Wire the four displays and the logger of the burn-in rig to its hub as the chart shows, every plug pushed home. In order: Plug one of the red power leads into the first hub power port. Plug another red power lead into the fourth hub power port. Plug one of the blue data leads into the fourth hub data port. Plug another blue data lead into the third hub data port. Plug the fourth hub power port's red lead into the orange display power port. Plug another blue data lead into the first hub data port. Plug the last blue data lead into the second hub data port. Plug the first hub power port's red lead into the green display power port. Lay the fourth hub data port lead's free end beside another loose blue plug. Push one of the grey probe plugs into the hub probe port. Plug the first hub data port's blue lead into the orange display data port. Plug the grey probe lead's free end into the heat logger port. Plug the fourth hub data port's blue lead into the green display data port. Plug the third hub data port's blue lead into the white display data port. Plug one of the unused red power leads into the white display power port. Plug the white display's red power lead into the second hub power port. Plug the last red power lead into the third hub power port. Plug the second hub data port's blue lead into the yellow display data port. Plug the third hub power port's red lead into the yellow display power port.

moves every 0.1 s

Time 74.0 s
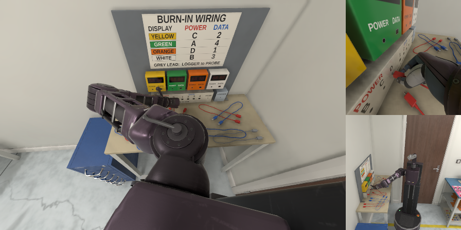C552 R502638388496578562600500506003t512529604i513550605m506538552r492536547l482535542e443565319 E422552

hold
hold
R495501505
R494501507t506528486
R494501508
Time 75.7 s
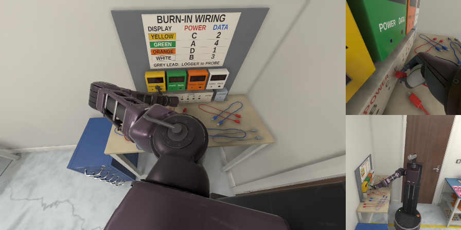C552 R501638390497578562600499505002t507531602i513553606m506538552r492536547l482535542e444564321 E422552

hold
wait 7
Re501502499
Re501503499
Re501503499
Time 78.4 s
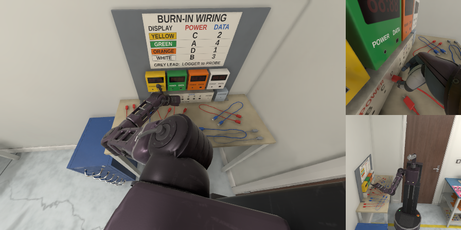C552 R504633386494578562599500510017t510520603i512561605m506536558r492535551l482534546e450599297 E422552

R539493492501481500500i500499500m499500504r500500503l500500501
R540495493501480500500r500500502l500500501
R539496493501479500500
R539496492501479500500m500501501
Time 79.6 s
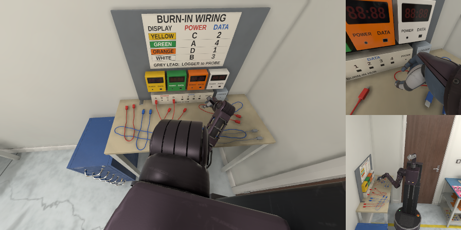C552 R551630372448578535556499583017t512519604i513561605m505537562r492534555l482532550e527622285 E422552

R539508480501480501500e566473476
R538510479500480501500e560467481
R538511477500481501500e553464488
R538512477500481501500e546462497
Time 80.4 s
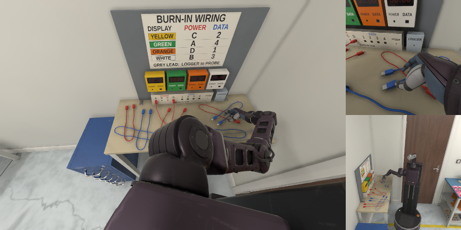C552 R582639354435576503505500600017t512519604i513561605m505537562r492534555l482532550e565594283 E422552

R507503493
R502500497
R499499499500500499500
hold
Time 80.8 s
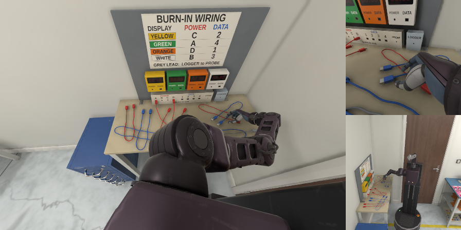C552 R584640352436576501501500600017t512519604i513561605m505537562r492534555l482532550e567592285 E422552

hold
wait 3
R497499500
hold
R498500499
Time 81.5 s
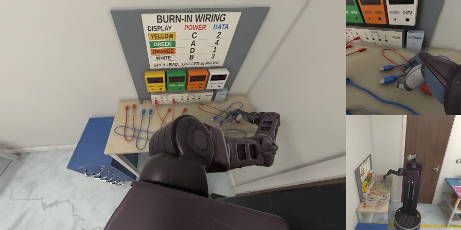C552 R584640353436577501501500600017t512519604i513561605m505537562r492534555l482532550e567592285 E422552

hold
R499499499
R495500499500498500500
R489504498500494500500e500498504
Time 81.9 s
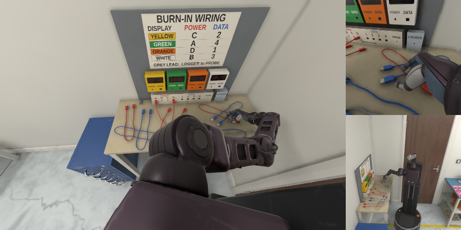C552 R583641352436577500500500600017t512519604i513561605m505537562r492534555l482532550e566592285 E422552

R483508498500492499500e501499504
R482511498500491499500e500499504
R484511498500493500500e499501505
R489510498500496500500e497502505
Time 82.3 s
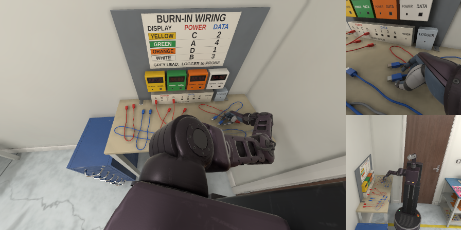C552 R577645352437577493489500599017t512519604i513561605m505537562r492534555l482532550e566592286 E422552

R494508499
R497504499
hold
hold
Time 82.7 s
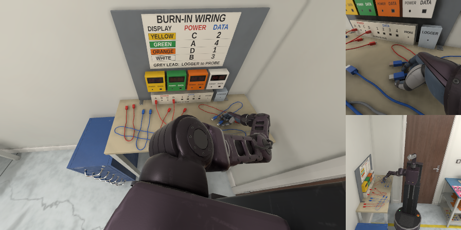C552 R576647352437577492487500599017t513519604i513561605m505537562r492534555l482532550e566593287 E422552

Rt500504500i500495500
hold
Ri500494500
Rt499504500i500494500
Ri500494499
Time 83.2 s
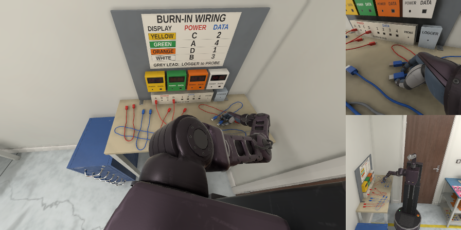C552 R576647352437577492487499599011t513523604i513557606m505537562r492534555l482532550e566593287 E422552

Rt499503500i500493499
Rt499504500i500493500
Rt500504499i501494499
Rt501514496i503485495m500500498r500500498l500501498
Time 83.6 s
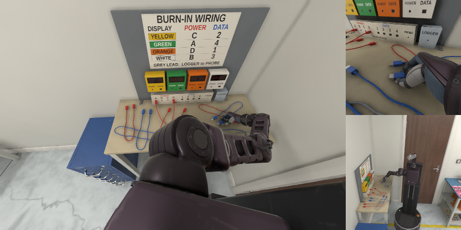C552 R576647352437577492487500599007t513525605i513552606m505537562r492534555l482532550e566593287 E422552

Rt502521492i504478490m500500497l501500498
Rt501522492i503479490r500500497l501500498
Ri503479490m500500497l501500498
Rt501522492r500500498
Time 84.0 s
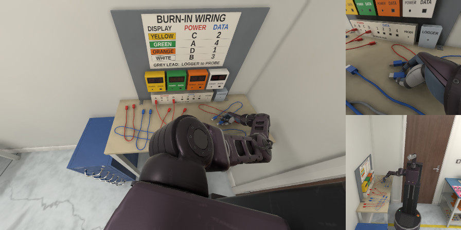C552 R576647352437577492487500599005t514526604i515549605m505537559r492534553l483533548e566593287 E422552

Rm500500497r500500498l500500498
R498494499r500500498l500500498
R498484499500501500500
R497479503500505500500t501519493i502482492m500500498r500500498l500500498
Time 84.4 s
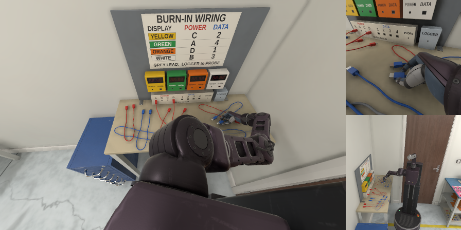C552 R576645351437577492488500599005t513526604i514549605m505537556r492534551l482533545e566592284 E422552

R493480510500512500500t500513496i501489496m500500498r500500498
R489484515500517500500t501510497i497491497m500500498r500500498l500501499
R487489517501519500500t505511497i493490496m500500498r500501498l500501499
R487492517501520500500t506513496i499487495m500501498
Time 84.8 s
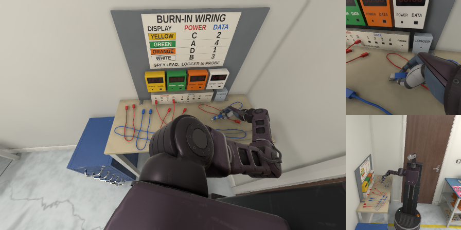C552 R572638358437577505509500600005t512526604i513550605m505537554r492534548l482534544e567593275 E422552

R487493516500520500500t505516495i503484494l500501499
R487493516500520500500t503518494i503483493r499501499e494509488
R487494515501520500500t501515495i502485494e492511491
R487495515501521501500t500513496i501487495e494508493
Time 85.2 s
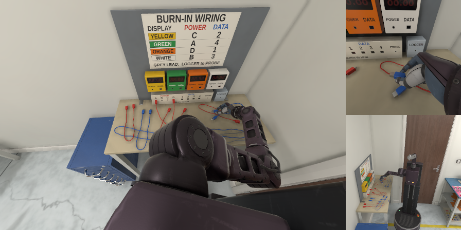C552 R568636365441577523537500593005t514526604i513550605m505538552r491535547l482535543e565596270 E422552

R487496514501520501500t500509498i502490497r500501500e495506495
R487496513500520500500e491512499
R487497512500520500500t500510497
R487497511501520500500t500512497i501489496
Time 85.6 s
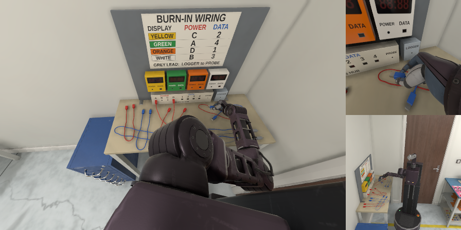C552 R563634372450577539562500579006t514526605i514550606m505538552r492536547l482535543e561601269 E422552

R487498510501520500500t500510497i501490496
R487499509500521500500t501512496i502488495
R488499509500521500500t502515495i503486494
R488499508500520500500t502517494i503484493
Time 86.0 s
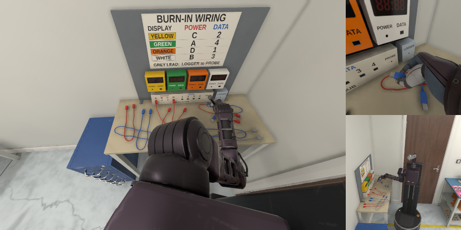C552 R558634376463576553582500557005t513526604i514549605m505538552r492536547l482535543e548613273 E422552

R487499507500520500500t502519493i503482492
R487500506499520499500t502521492i502480491
R487500505499520499500t502522492i503479491
R486499504500520500500
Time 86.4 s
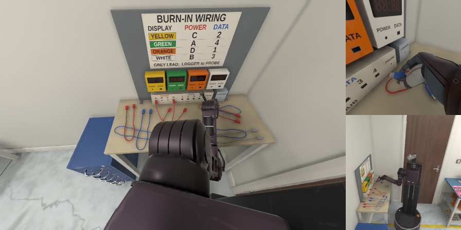C552 R554633379480577561595500532004t512527604i517549605m505538552r492536547l482535543e534621280 E422552

R486500504500520500500t504521492i501479490
R486500504500520500500
R487500504499520499500e458505524
R487502505499519499500e452502525
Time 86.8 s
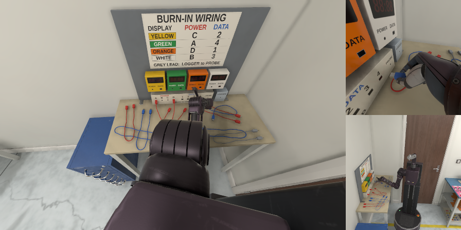C552 R550633381498576565600500503005t512526604i513549605m505538552r492536547l482535543e517624288 E422552

R488507507500517500500e453498524
R491512509500512500500e462496520
R495514509e473496515
R498511506t503519493i503483492e485497509
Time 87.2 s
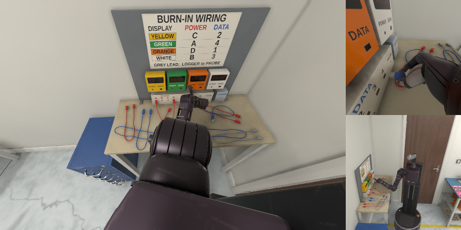C552 R547637385509576564599500486005t513526604i513549605m505538552r492536547l482535543e502623296 E422552

Rt503517494i503485494e493499504
Rt502510497i502491497
hold
Rt501510497
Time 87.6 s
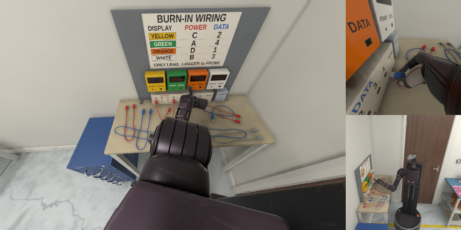C552 R547639385509576564599500486005t514526604i514550605m505538552r492536547l482535543e500623297 E422552

R500500500499498500500
R501499502499493501500
R501499503499491502500
R500499504499494502500
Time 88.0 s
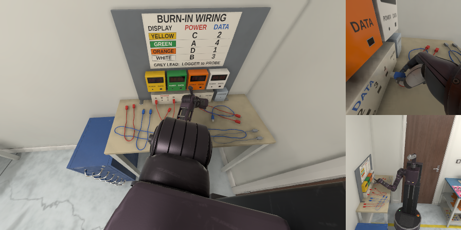C552 R547639386503577563600501493005t514526604i514550605m505538552r492536547l482535543e502623297 E422552

R499499505
R499499505
R498499505
R498499504
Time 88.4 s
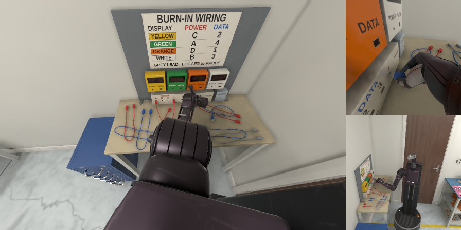C552 R547639389501578563600502495005t514526604i514550605m505538552r492536547l482535543e503623299 E422552

R498500503
R499500502
Rt501511496i502487495
R499499501t501514496i502485494
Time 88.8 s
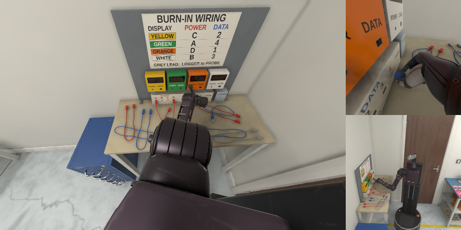C552 R547639390501578563600502495005t513526604i514550605m505538552r492536547l482535543e503622300 E422552

Rt501516495i502483493
R498499501t503522491i504477489
R498499502t504530486i506471484
R497499504i506471483
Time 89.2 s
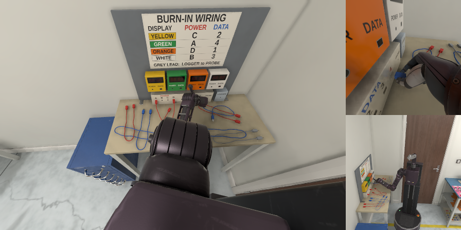C552 R547639390501578563600502495004t513527604i513549605m505538552r492536547l482535543e503622300 E422552

R497499505i507470483
R496500505t505529486
R496500505
R496500505
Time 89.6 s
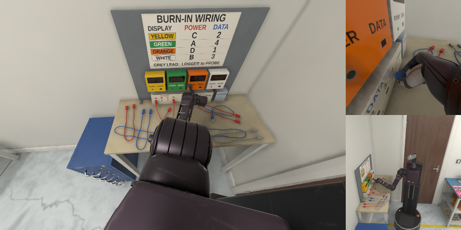C552 R546639392501578563600502495003t512528604i513550605m505538552r492536547l482535543e503622302 E422552

R495500506
R495500507
R495500508
R494500509
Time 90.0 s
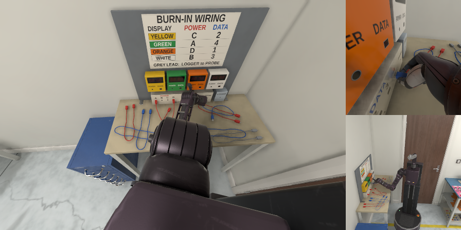C552 R546639393502578563600502495003t510529603i513551605m505538552r492536547l482535543e502621303 E422552

R494500509t508527488
R494501509
Rt508527487
hold
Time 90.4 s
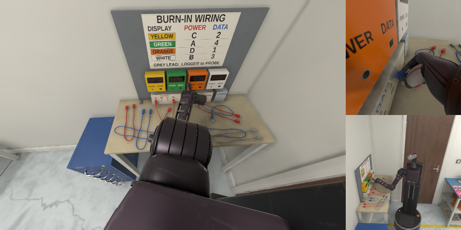C552 R545639394502578563600502494002t509531603i513552606m505538552r492536547l482535543e502621304 E422552

hold
hold
Re493498503
Re481496507
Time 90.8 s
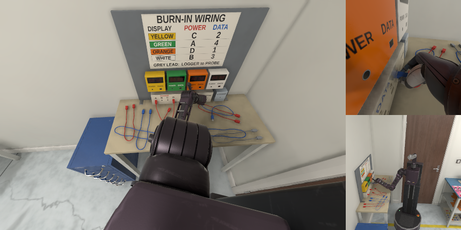C552 R545639394502578563600502495002t509531603i513552606m505538552r492536547l482535543e501621305 E422552

Re473493510
Rt506523489i506470485e472491511
R497500503t503511496i503485495e480493508
R499500500500500500500t500499500i500501500
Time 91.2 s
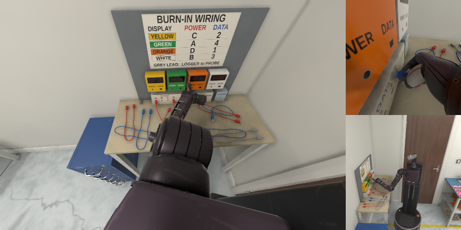C552 R545639394501578563600502495002t508531603i513554606m505538552r492536547l482535543e491618308 E422552

Rt501497500i500502500
R500499500t500495500i499503499
R500492495t502491501i500505499m500500502r500499502l500499502
R501482488500499500500t503492501m500499506r500499503l500498505
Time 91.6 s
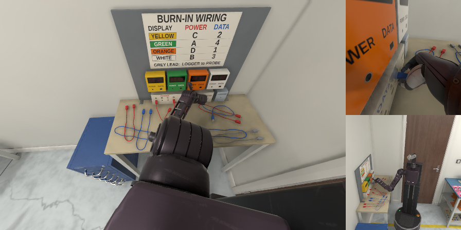C552 R546637392501578563600502495011t509524603i512559605m505538553r492535548l482534544e491618307 E422552

R501480483500493500500t503494501i500502500m500500505r500497504l500499504
R503483481500487500500t502497501m500500505r500499505
R504488480500482499500i500499500m500499504l501500501
R503491481500480499500r500501503l500500501
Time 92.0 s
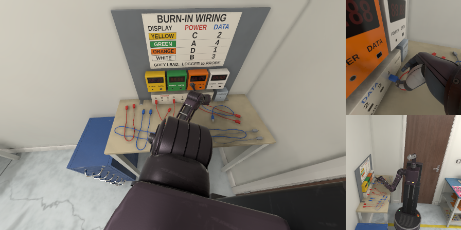C552 R547630385490578562599502514016t512520604i513560605m505537560r492534553l482533547e495621301 E422552

R503494482500480500500t501500500m500499503r500500502l500500501e522509480
R503495483500481500500i500499500m500500502l500500501
R502496483500480500500l500500501
R502496483501480500500l500500501
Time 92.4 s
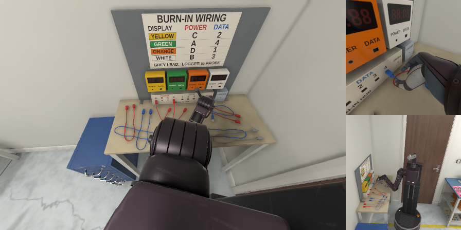C552 R547629378473578556591501542015t512520604i513559605m505536562r492534555l482533549e505625292 E422552

R503497483501480500500e538502475
R503498483500481501500l501500501e539499475
R503499483500481501500
R502499484500480500500
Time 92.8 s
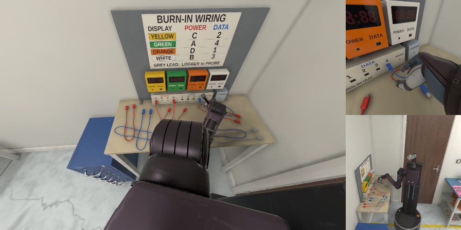C552 R548628371458578547576502565015t513520604i513559605m505536562r492534555l482533550e520625282 E422552

R502499484501480500500e536493478
R502499484501480501500e539489477
R502500483500480501500e528491485
R501500483500480500500e516493494
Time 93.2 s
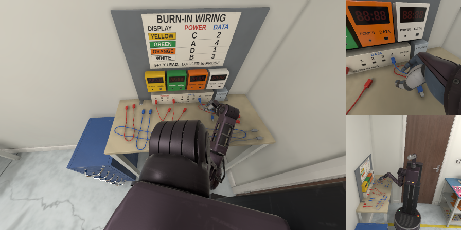C552 R549628364446578533554501584015t513520604i513559605m505536562r492534555l482533550e533621274 E422552

R500500484500481500500e510495500
R501499485500481500500e513494500
R501499485501480501500e523489494
R501499484500480501500e532482488
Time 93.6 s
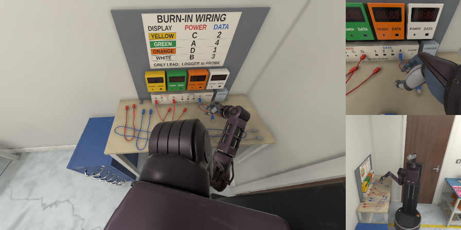C552 R549628357439577517528501596015t513520604i513559605m505536562r492534555l482533550e539618272 E422552

R501500483500480500500e535478486
R501500484500480500500e533476488
R501500484500481501500e530476492
R501499485500481501500e528475495
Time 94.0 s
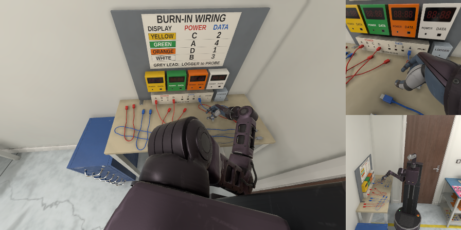C552 R550628350436577499500501600015t513520604i513559605m505536562r492534555l482533550e553609267 E422552

R500500484500481500500e526475497
R500501485500481500500e524476500
R499511487500483500500e518481503
R499524490500487500500e511487505
